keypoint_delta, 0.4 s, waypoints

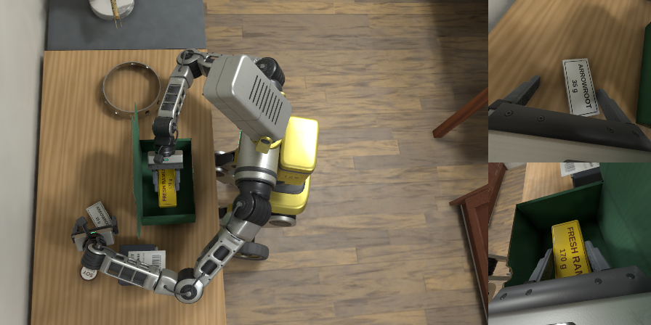R -67 1584 448, 6 66 -75, -100 0 -8, 58. L -293 1631 329, -16 77 62, 97 0 24, 108. Base. Camera 1650, 11 94 32, 99 -12 0

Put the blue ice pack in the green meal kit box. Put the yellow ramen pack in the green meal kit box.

R499528500517500503486500498 L479500484495500499504500501 B500500500
